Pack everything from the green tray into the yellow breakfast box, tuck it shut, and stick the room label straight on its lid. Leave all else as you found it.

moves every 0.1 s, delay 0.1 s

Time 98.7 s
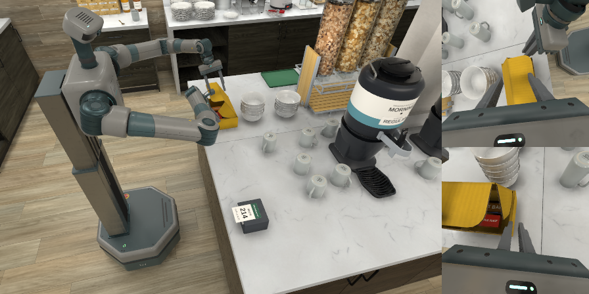C544 R496754568548584525522517404016e482689469 L496721592529591471405523479070e411681661

hold
hold
hold
L502506501500499501500
L503512501500499502500
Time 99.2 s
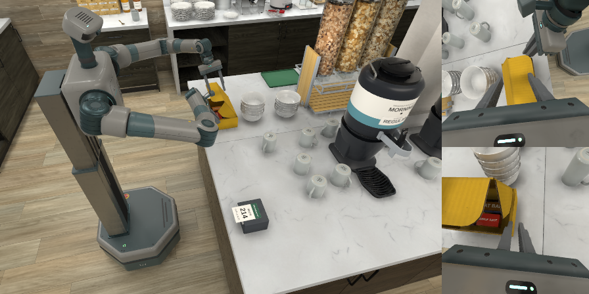C544 R496755568548584526522517404016e481690468 L496721593529591471405523478070e411681661

L503517501
L502518501501499500496
L500518500501499498500
L498517499501500496496
L497517499501500496500
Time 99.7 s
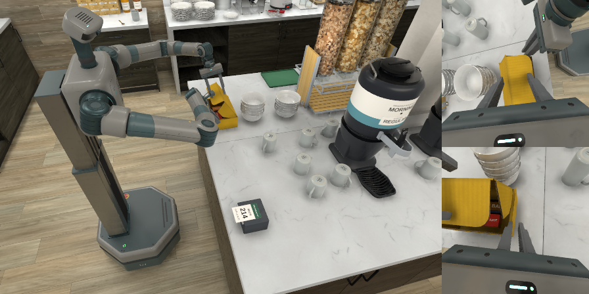C544 R496755568548584526522517404016e481690468 L496728593528592471405522477063e410685661

L498517500501500497497
L499518500501499498500
L500518500501499497500
L500519500501500497500
L500519500501500496500
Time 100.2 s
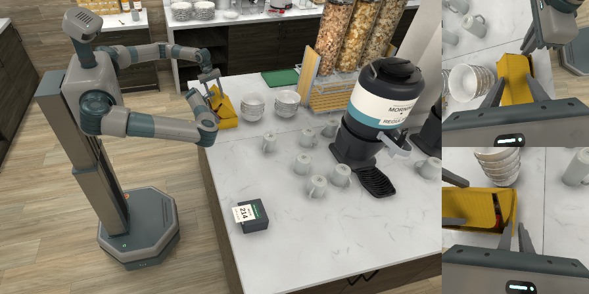C544 R496755568548584526522517404016e481690468 L495736593532591472406526478060e406689662

L501518500502500495500
L501519500502499494497
L501517500502499493500
L499516500502500492500
L498512499502500494500
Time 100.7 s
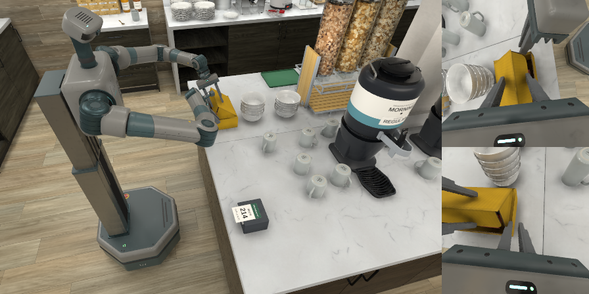C544 R496755568548584526522517404016e481690468 L495743593540588474409535478058e401694663

L497510499
L497509499500499501500
L496509499499499505500
L496509499498500507500
L496508499498500509500
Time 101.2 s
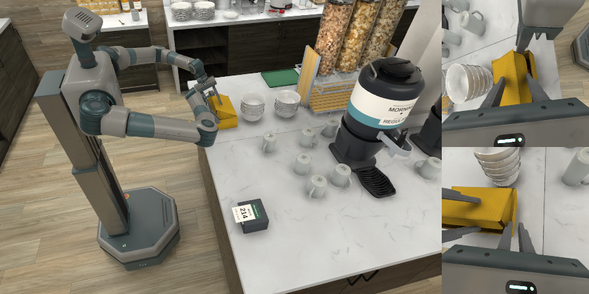C544 R496755568548584526522517404016e481690468 L493747592541587474409537478058e400695663

L496508499498500510500
L496508499498499511500
L494509498497499515500
L491509498496499518510
L490508497495500521500
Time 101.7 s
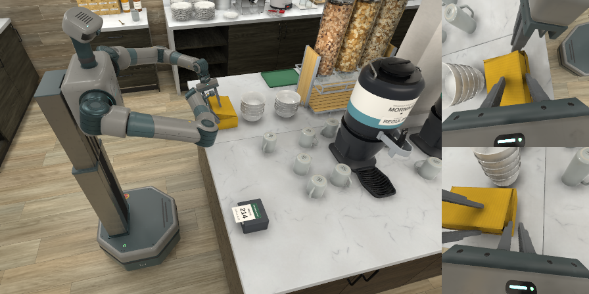C544 R496755568548584526522517404016e481690468 L491750592526592471405519477063e405695660

L491506497495500521508
L494505497496500518500
L496505498497500515500
L498505498498500510500
L499505499
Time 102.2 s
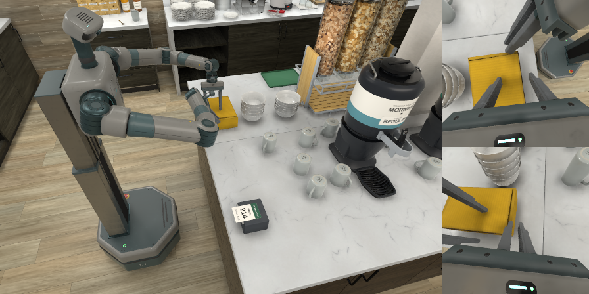C544 R496755568548584526522517404016e481690468 L488753591501594465403493477076e413694655

hold
L499502499500500501503
hold
hold
hold
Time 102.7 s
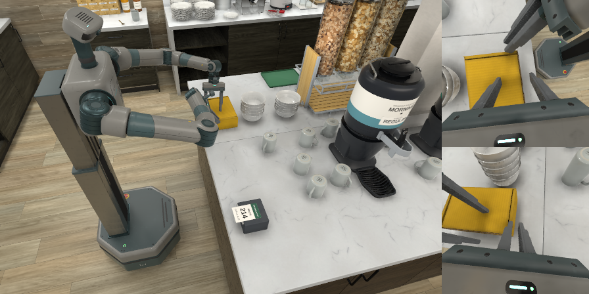C544 R496755568548584526522517404016e481690468 L488754591497593464403488477079e414695654

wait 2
R497490490
R495480480500500501500
R496479462505502503500
R499487447510505505503e501500433
R501497434514507506500e494506413
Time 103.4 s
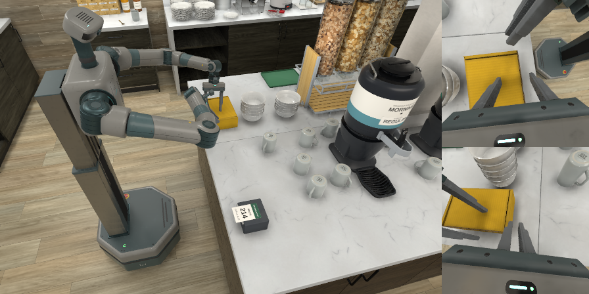C544 R495750560547584528520521404016e483688455 L488754591497593464403488477079e414695654

R502501430515507507500
R501503429515507507500
R500503429515507507500e467508403
R499503429516506507500e459501404
R499502429516506507503e452495407
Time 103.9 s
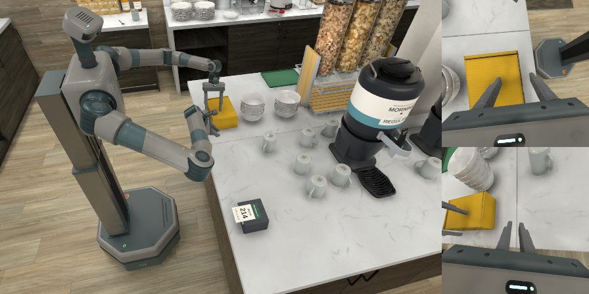C544 R495750528542580543506544411019e471692411 L488754591497593464403488477079e414695654

R499502429516506507500e445492413
R499502429515506506500e442485421
R500502429515505506500e439478427
R499502430515505506503e439472435
R499501430516505506500e441469446
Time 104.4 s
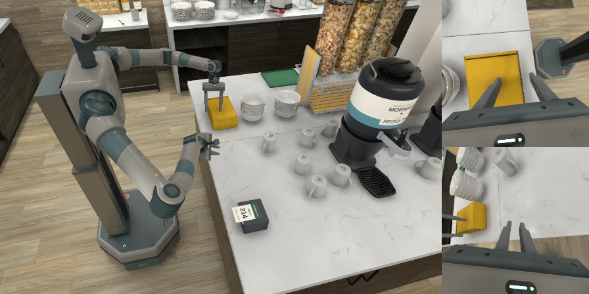C544 R495752496538572558493565424025e444684374 L488754591497593464403488477079e414695654

R499501433515504506500
R501499447512503505500
R502498465508503503500
R501499477506502502500e490486493
R499500481504501502500e493488495
